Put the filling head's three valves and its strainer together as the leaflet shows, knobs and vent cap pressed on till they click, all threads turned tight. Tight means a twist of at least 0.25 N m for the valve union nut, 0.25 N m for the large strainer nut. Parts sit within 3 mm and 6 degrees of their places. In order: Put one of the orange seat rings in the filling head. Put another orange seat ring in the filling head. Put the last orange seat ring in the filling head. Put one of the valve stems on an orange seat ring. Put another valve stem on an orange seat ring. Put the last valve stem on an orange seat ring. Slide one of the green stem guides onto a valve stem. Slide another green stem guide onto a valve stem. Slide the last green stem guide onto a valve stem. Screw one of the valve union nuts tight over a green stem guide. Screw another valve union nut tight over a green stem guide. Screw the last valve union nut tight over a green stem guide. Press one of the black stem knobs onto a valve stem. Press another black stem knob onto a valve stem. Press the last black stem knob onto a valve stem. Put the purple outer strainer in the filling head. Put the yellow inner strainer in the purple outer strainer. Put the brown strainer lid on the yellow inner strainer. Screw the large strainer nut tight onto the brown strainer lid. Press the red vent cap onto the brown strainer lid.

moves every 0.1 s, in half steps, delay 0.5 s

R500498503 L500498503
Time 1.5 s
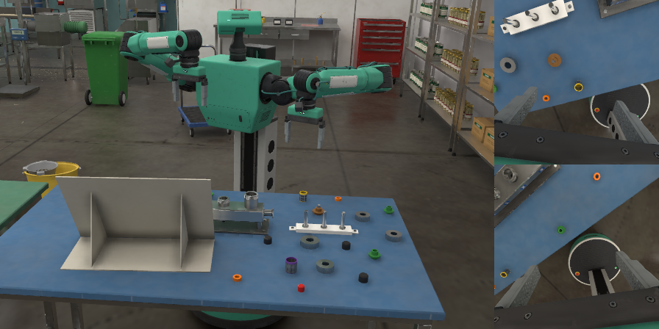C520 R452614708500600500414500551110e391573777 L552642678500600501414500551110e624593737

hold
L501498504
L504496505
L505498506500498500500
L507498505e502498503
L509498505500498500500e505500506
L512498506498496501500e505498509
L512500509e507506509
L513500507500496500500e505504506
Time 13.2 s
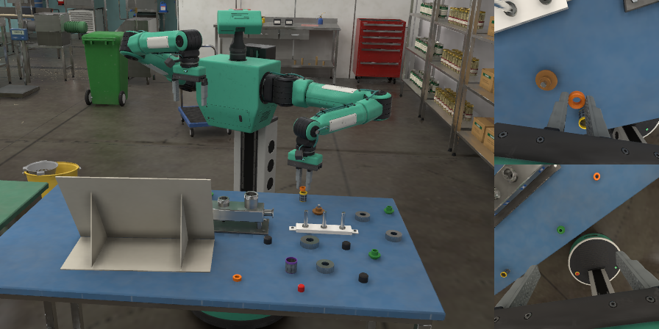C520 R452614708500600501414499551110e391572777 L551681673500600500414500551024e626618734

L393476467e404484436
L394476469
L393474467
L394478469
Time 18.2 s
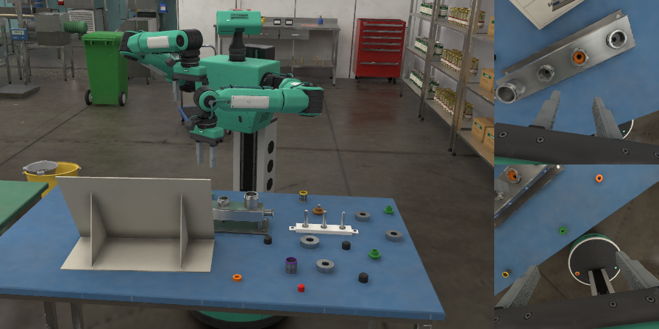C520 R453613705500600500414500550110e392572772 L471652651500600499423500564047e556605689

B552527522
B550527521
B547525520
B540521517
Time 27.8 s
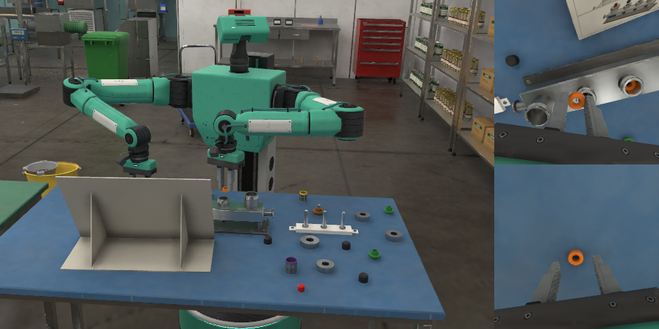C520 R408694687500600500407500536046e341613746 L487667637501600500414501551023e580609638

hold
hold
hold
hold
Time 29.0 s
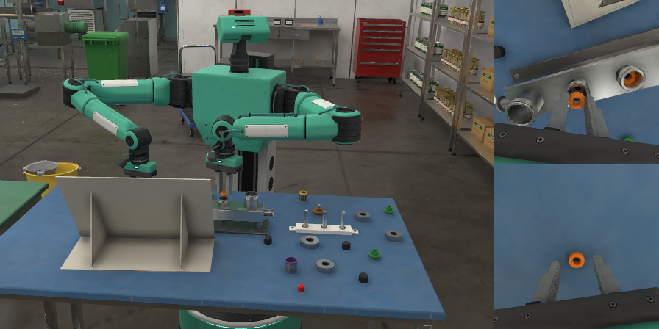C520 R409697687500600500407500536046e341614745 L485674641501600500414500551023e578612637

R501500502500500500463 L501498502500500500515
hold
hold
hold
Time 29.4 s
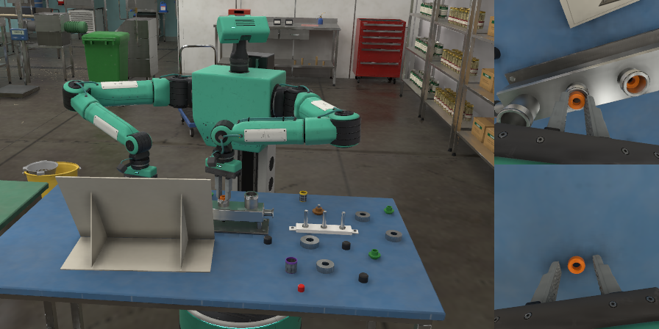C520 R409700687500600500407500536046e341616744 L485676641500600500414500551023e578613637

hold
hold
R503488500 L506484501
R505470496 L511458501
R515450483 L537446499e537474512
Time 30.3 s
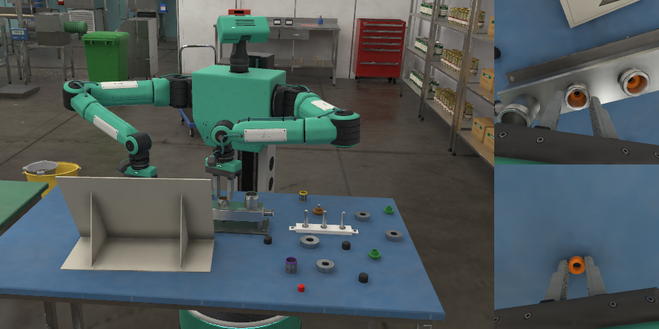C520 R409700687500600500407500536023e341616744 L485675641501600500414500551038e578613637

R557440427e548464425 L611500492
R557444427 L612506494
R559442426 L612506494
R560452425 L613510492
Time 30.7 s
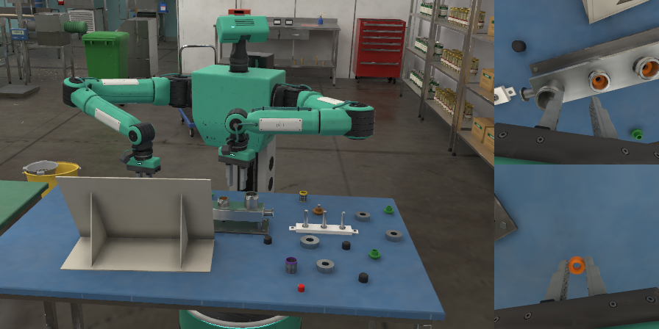C520 R415688680500600500407500536023e344610736 L498666640500600500414500551038e592608642

R559468426 L611514492
R552486436 L609516493
R535500454 L606516493
R519506475 L608518494
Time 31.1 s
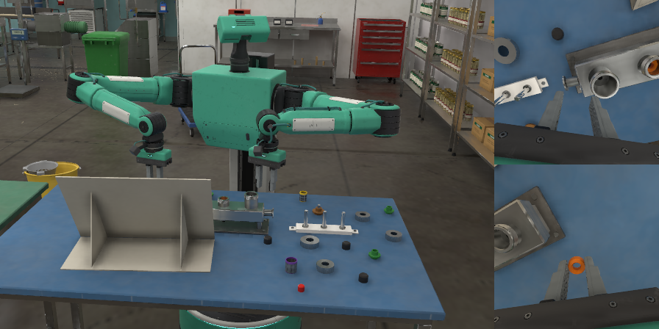C520 R427675664500600501407500536023e355603721 L522666638500600500414500551038e614610655

R507504492 L608518494
L605520494
L601526492
L582528494
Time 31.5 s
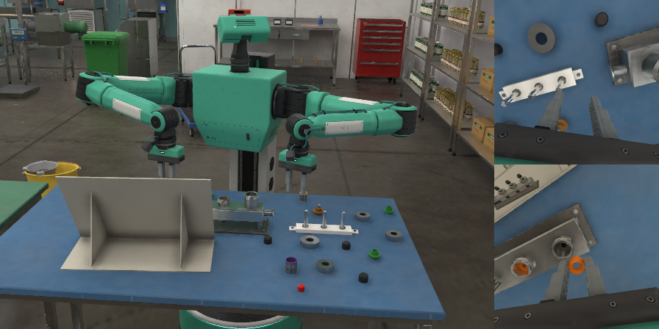C520 R439668649500600501407500536023e367600706 L546669637500600500414500551038e632615673

L559524497
L533514500
L513504500
hold
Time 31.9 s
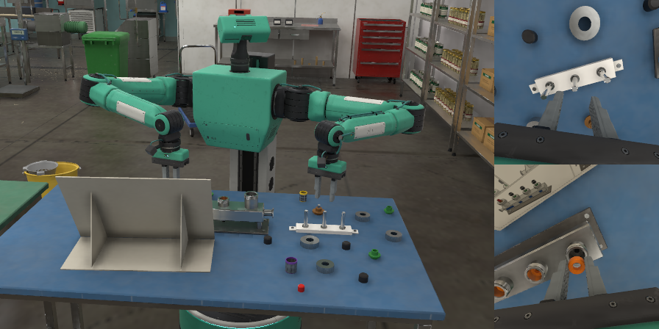C520 R442669645500600500407500536023e370601703 L569674635500600500414500551038e643618692

hold
hold
hold
R498498504 L497496502
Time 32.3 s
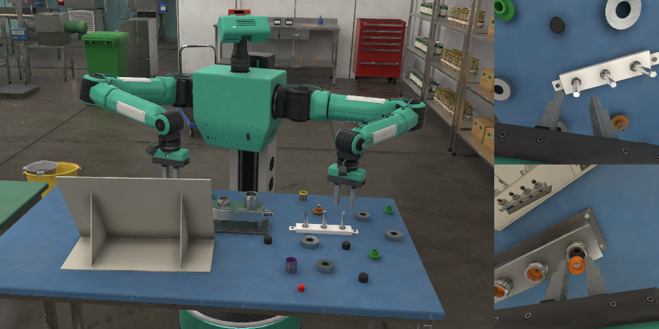C520 R442669645500600500407500536023e370601703 L583679634500600500414500551038e647618702

L495496504
R497498502
hold
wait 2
R500516503 L498522504498500501496
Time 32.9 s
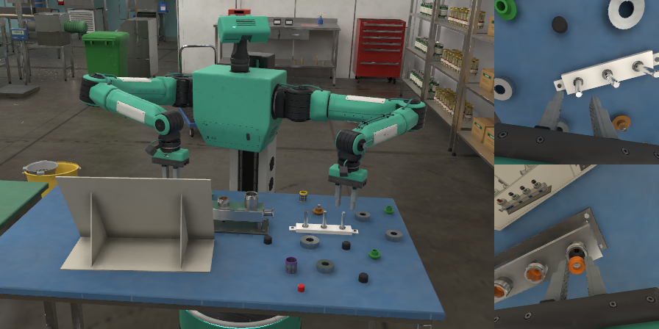C520 R442669645500600500407500536023e370601704 L583679634500600500414500551038e647618702

R501532502 L498546507
R501536502e505512493 L499550506500500500500
R500524503e503508495 L498538504
R498510504 L498520501
R498502504 L498506504
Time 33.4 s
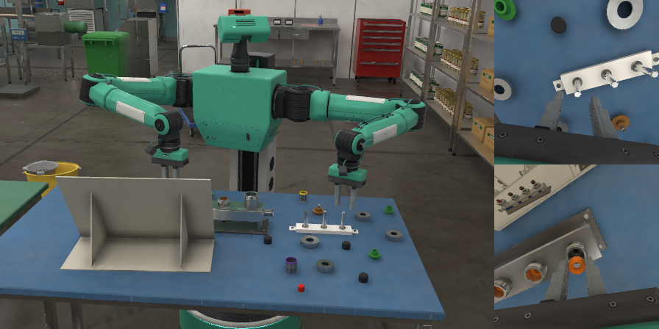C520 R442669645500600500407500536023e370601704 L583679634500600500414500551038e647618702

hold
hold
R498498501498500501519 L498496501500500500466
hold
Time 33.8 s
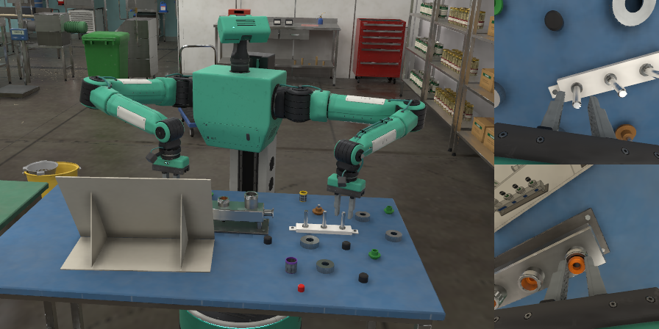C520 R442676645500600500407500536023e371604703 L583689634500600500414500551034e647618701

R500498503
L500498503
R501494504 L500496503e499506498
R503474513 L500484503e500506500
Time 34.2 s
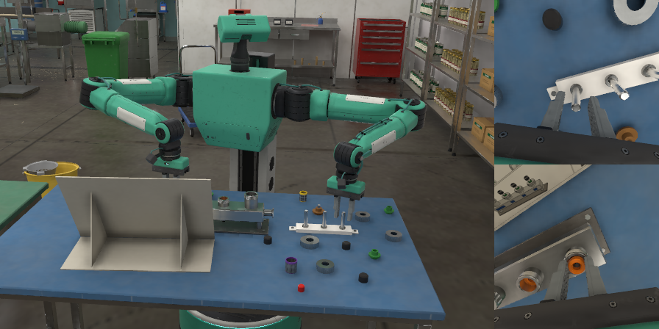C520 R442676645500600500407500536023e371604703 L583690635500600500414500551034e647618701

R510456525 L497466502e500502500
R524470557 L488440504e499498496
R538502587 L477420506e495498487
R542526599 L452414507
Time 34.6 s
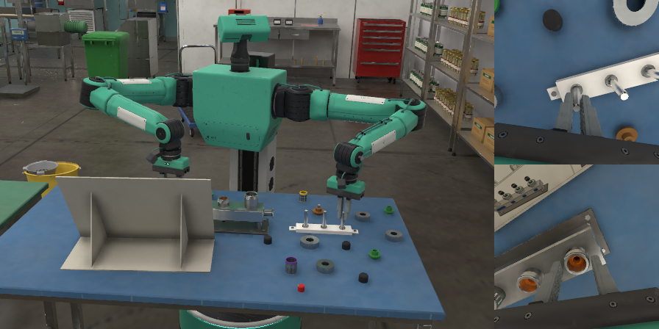C520 R442676645500600500407500536042e371604703 L583690635500600500414500551011e647618701

R545532599 L429418507
R544536598e508508491 L408436509
R545536599502500499500e515506486 L395452509
R545536599 L389464511
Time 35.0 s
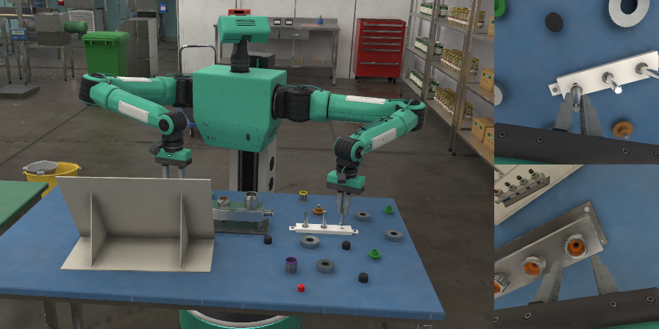C520 R445670651500600499407500536042e370601704 L582683635500600500414500551011e647618701

R544536598 L389470511e441474409
R541538595 L387472512e434468409
R539540589 L386472513
R529534566 L386474513
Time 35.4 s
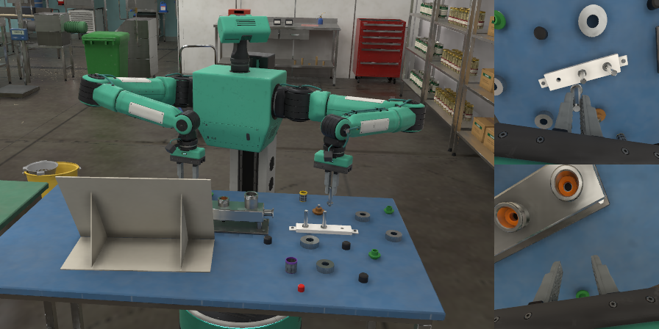C520 R454677671499600499407500536042e370602704 L568667636500600500414500551011e643617691

R519524544 L386474510
R509512524 L386480510
L385486512e399478429
L386494513e395478437
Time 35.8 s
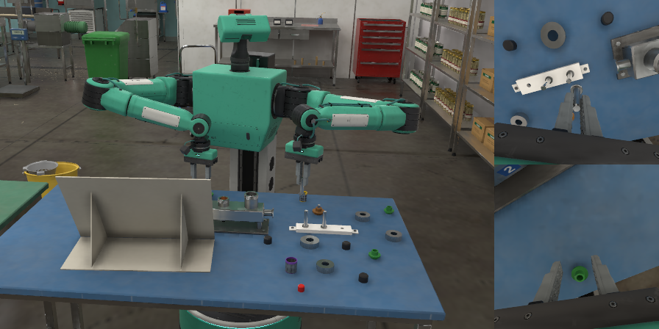C520 R464685691500600499407500536042e375605699 L545660637500600500414500551011e631612672

L387502512e393486444
L392516511e396500452
L401526509e401504461
L423528509
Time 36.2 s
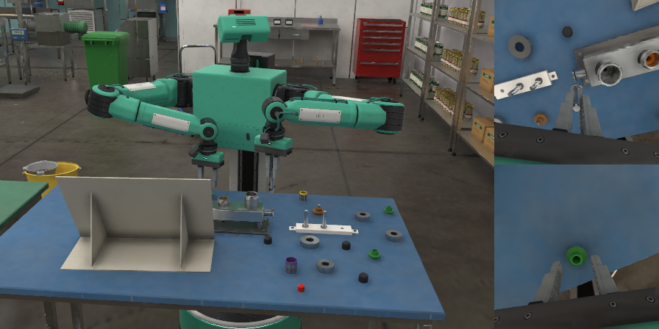C520 R468690701500600500407500536042e379609695 L521656639500600500414500551011e612608654

L449520507
L478510504
L494502502
hold
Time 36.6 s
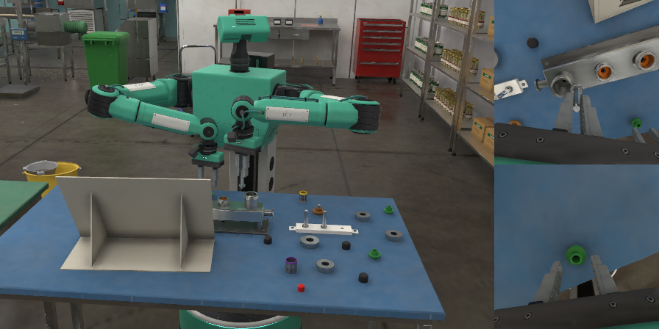C520 R468690701500600500407500536042e380609695 L497657641500600501414500551011e590605642

hold
hold
hold
R500500500
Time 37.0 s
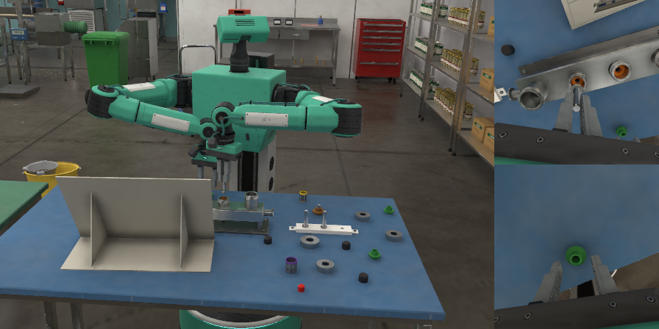C520 R468690701500600500407500536042e380609695 L485662642500600500414500551011e578606638

hold
hold
hold
L498514501
L497532502
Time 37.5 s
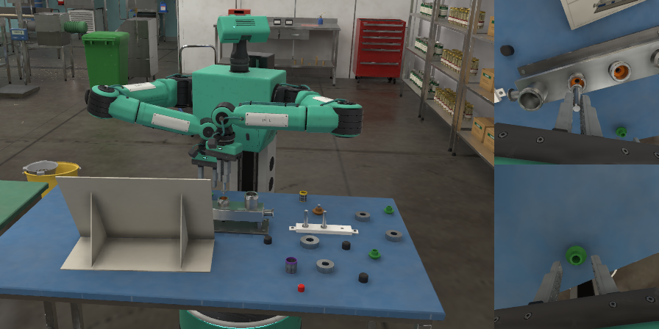C520 R468690701500600500407500536042e379609695 L485662642500600500414500551011e578606638

L498536504
L500532503
L500524503
L500518503
L500508503
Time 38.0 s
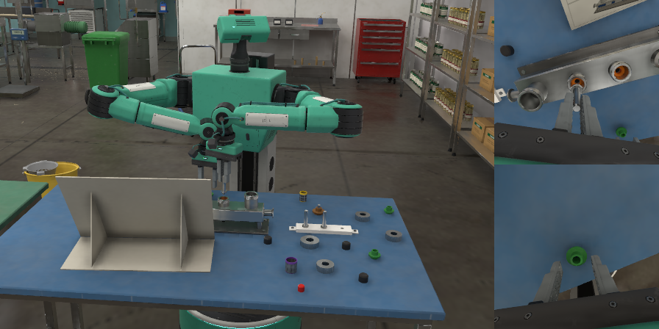C520 R468690701500600500407500536042e379610695 L485663641500600500414500551011e578606638

hold
hold
hold
L500498503500500500523
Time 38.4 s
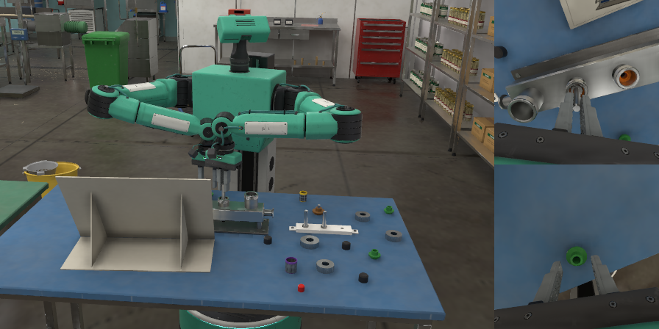C520 R468690701500600500407500536042e380610695 L485670642500600500414500551011e578610637

hold
hold
hold
L501494502
L506472501
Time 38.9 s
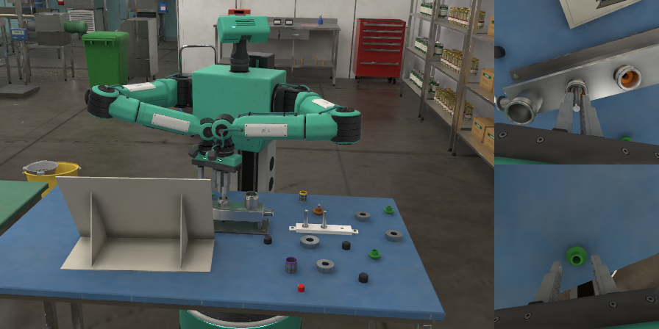C520 R468690701500600500407500536042e380610695 L485671642500600500414500551011e578611637

L516448500
L548446500e546472517
L583460496
L605484494
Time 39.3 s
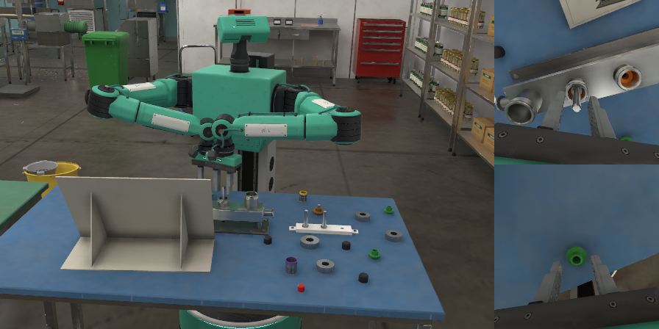C520 R468690701500600500407500536042e380610695 L485671642500600500414500551034e578611637

L609504493
L609518493
L606520493e597514559
L606522496
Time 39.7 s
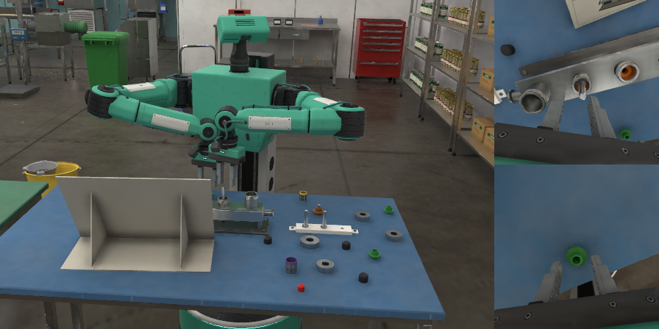C520 R468690701500600500407500536042e380610695 L489664641500600500414500551034e583607639

L608520494
R500500503 L605522494
L606522493
L606522493
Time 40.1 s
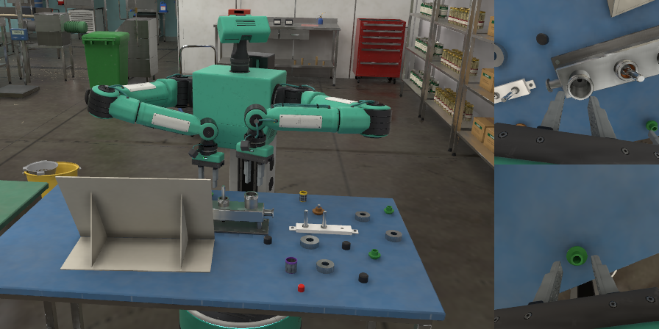C520 R468690701500600500407500536042e379610695 L512663639499600500414499551034e605609649

L606524493
L600528495
L592530494
L569526497
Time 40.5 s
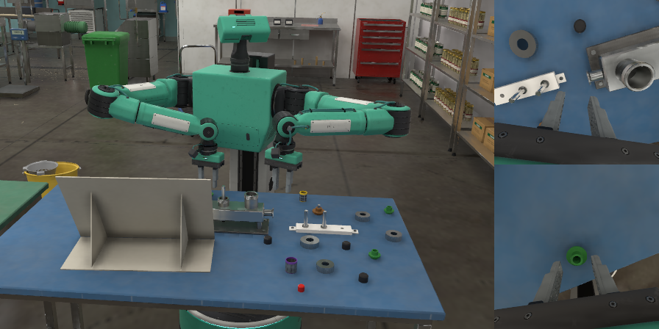C520 R468690701500600500407500536042e379610695 L535668638499600500414499551034e624613664

L544520498
L520510500
hold
hold
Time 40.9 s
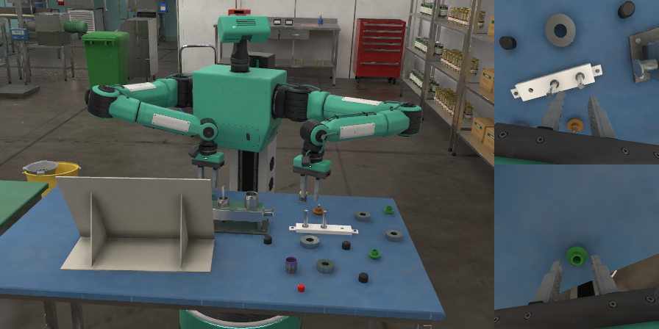C520 R468690701500600500407500536042e379610695 L557674636499600500414499551034e638617683

hold
L497522505
L497546505
L495552504
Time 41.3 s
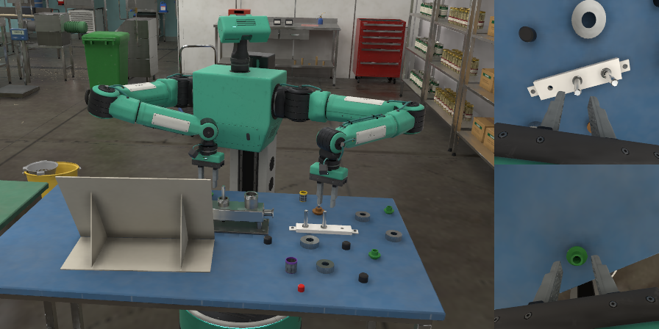C520 R468690701500600500407500536042e379610695 L568679635500600500414500551034e643618691

L497540502
L500522503
L500506503
hold
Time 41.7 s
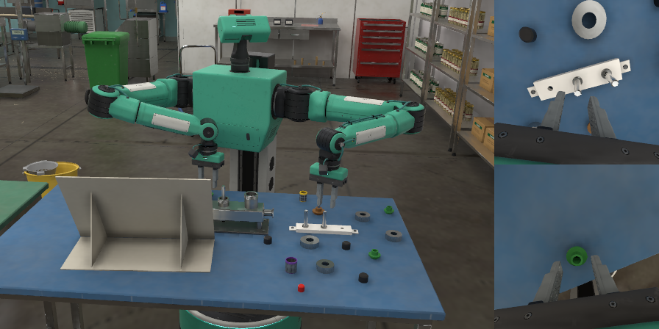C520 R468690701500600500407500536042e379610695 L568680636500600500414500551034e643618691

hold
L500498503500500500466
hold
hold
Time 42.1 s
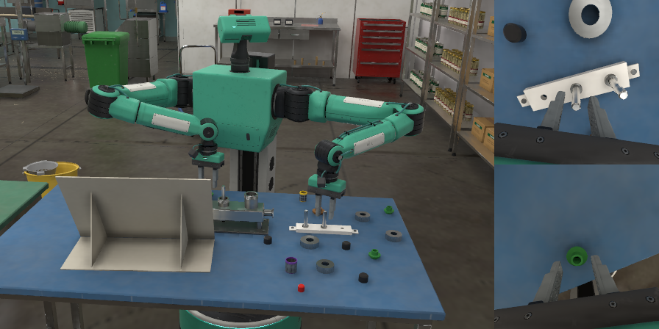C520 R468690701500600500407500536042e379610695 L568689636500600500414500551034e642619690

hold
L498494501
L498484501
L497468502
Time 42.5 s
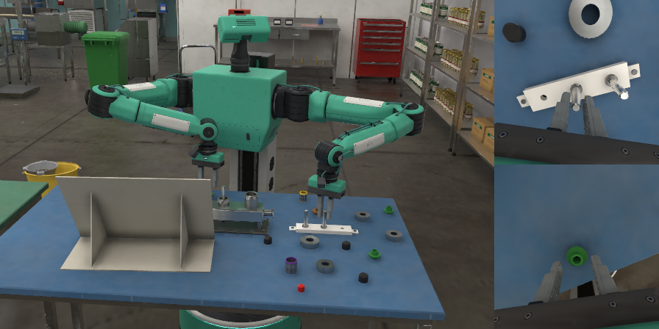C520 R468690701500600500407500536042e379610695 L568690636500600500414500551011e642619690

L491442505
L478420504
L457412506
Re498500501 L435418508e470482445
L415434508e455476426
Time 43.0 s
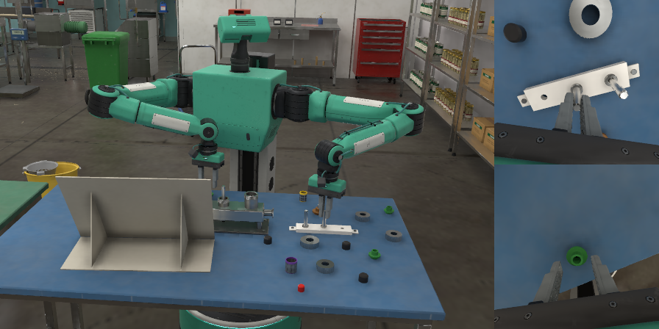C520 R468690701500600500407500536042e379610695 L568689636500600500414500551011e642619690

L401446509
L395458511
L392460511
L393464513e421472419
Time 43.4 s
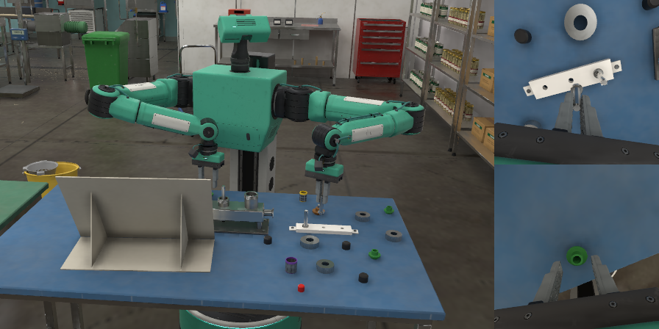C520 R468690701500600500407500536042e379610695 L563674636500600500414500551011e641618687

L392466511e411468422
L390468512
L387470512
L390472512
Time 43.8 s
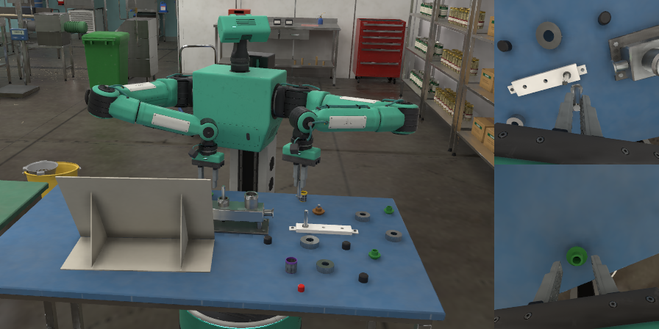C520 R468691701500600500407500536042e379610695 L543662637500600500414500551011e630613671

L389474511
L390478512e391472456
L387484512
L387500512
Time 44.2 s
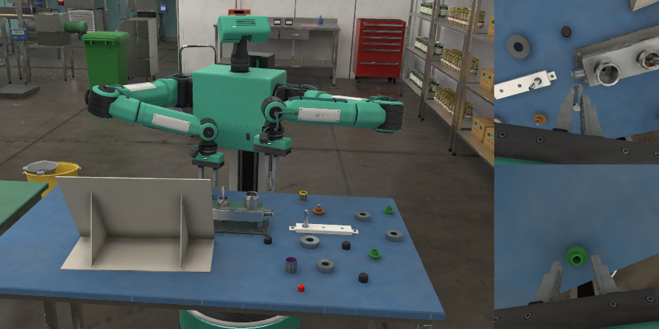C520 R468690701500600500407500536042e380610695 L517655639500600501414500551011e606605650

L392520511
L403540510
L417550507
L438548505498500501500e437518491
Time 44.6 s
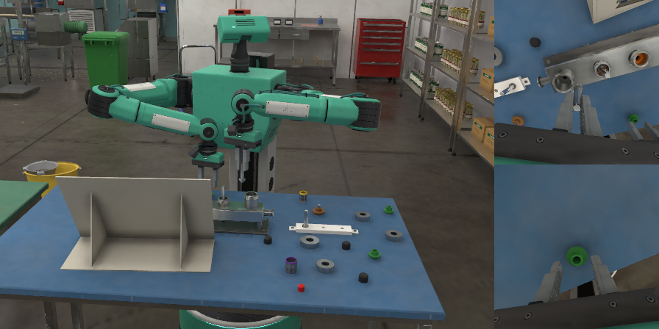C520 R468690701500600500407500536042e380610695 L497651641500600501414500551011e589602642

L461534505
L482516504
hold
L501498502
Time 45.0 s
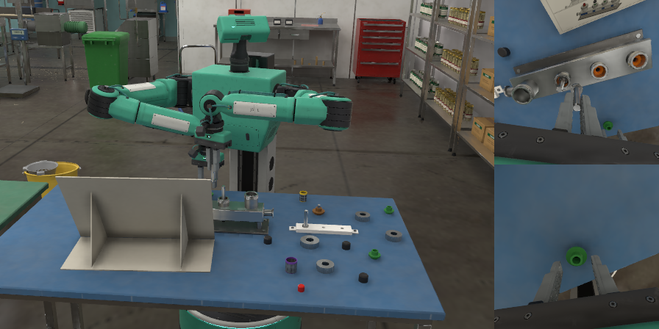C520 R468690701500600500407500536042e380610695 L474654643500600501414500551011e567601636

hold
hold
hold
L501498502
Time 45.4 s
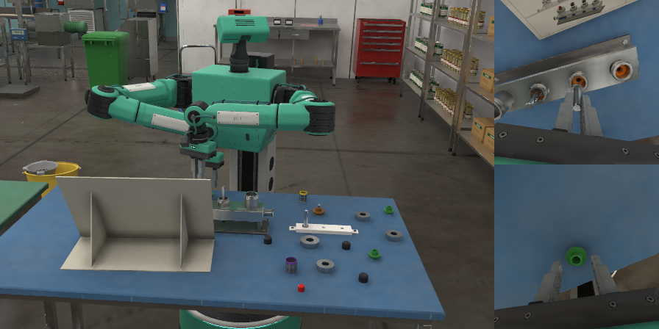C520 R468690701500600500407500536042e380610695 L464662643500600500414500551011e557604635

L503500500
hold
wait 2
L495514504
L494530505
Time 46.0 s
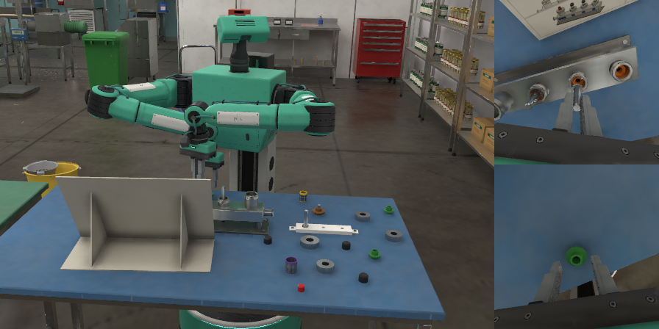C520 R468690701500600500407500536042e380610695 L464662643500600500414500551011e557604635

L495534504
L498530504
L500524503
L501516502
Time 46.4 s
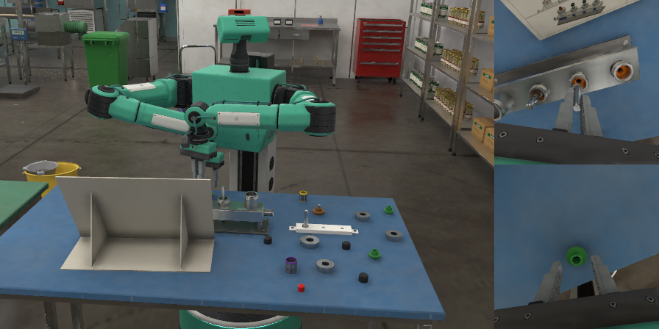C520 R468690701500600500407500536042e380610695 L465662643500600500414500551011e557604635

L501508502
L500502503
hold
hold
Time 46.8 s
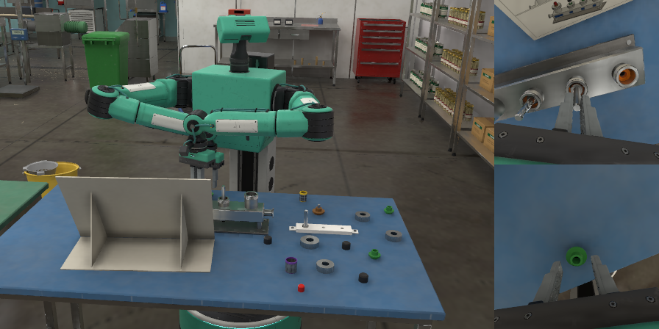C520 R468690701500600500407500536042e380610695 L464670644500600500414500551011e556608634

hold
L500498503500500500523
hold
hold
hold
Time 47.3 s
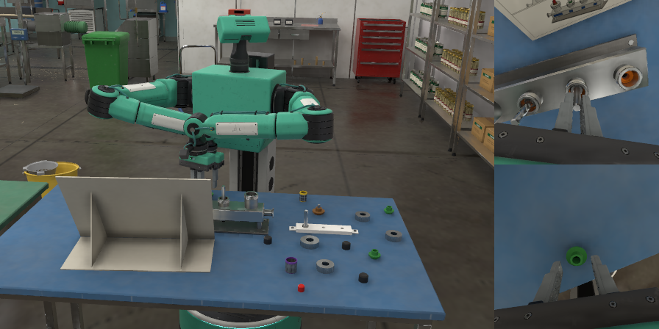C520 R468690701500600500407500536042e380610695 L464671643500600500414500551011e556609634

L501494502
L506472501
L516450500
L544444498
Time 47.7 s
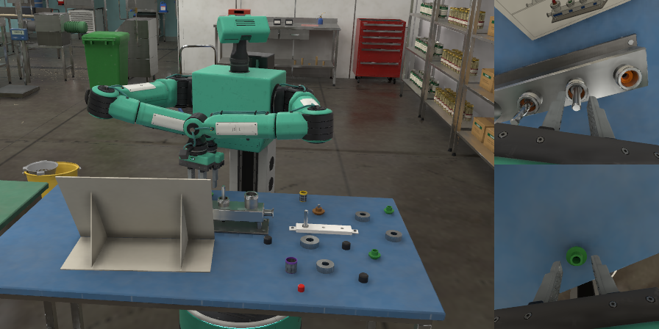C520 R468690701500600500407500536042e380610695 L464671644500600500414500551034e556609634

L576454496e571476510
L599472493e598488515
L609488493e606496521
L609500493
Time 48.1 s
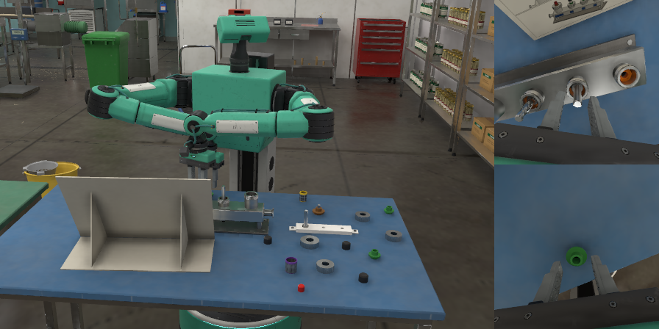C520 R468691701500600500407500536042e380610695 L464668643500600500414500551034e556608634

L606504493
L605508494
L605514494
L603518493
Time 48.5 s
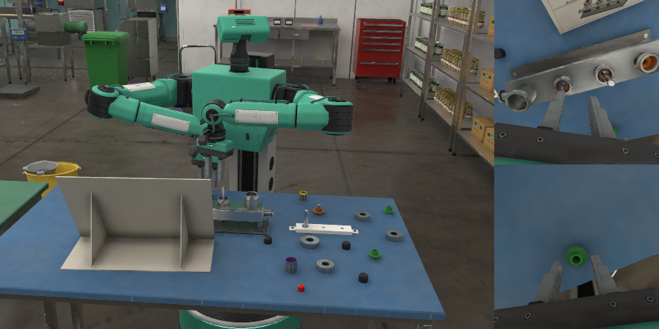C520 R468690701500600500407500536042e380610695 L484660642500600500414500551034e577604638

L603522493e598518557
L603524493e589516562
L600526495e585520566
L602532494e581524571
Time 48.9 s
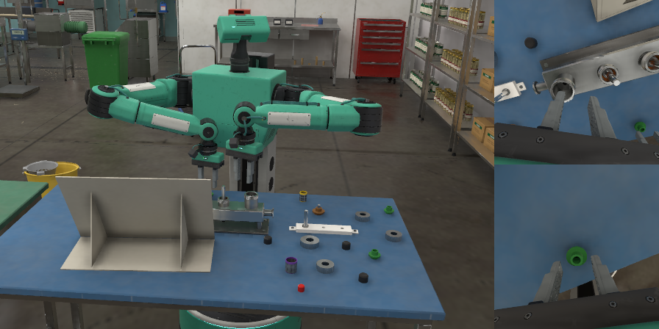C520 R468690701500600500407500536042e380610695 L503661640499600500414499551034e594606643

L599534493e572518573
L592538494
L582536494
L560532496
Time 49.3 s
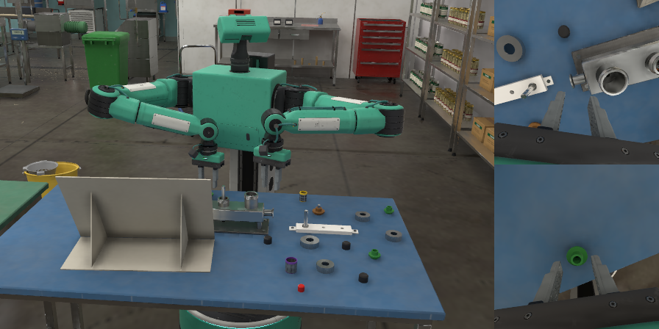C520 R468690701500600500407500536042e379610695 L529667638500600500414500551034e619612660

L540522499
L518512501
hold
hold
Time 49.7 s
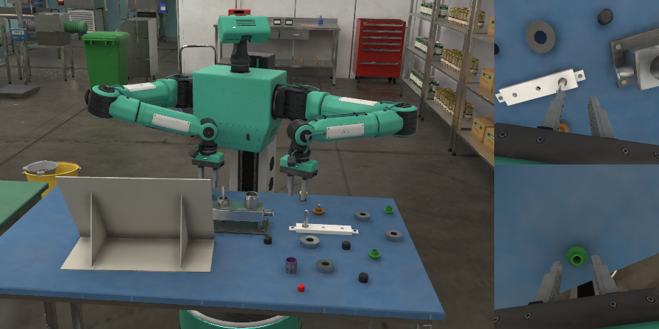C520 R468690701500600500407500536042e379610695 L547675637500600500414500551034e631615672

hold
hold
hold
hold
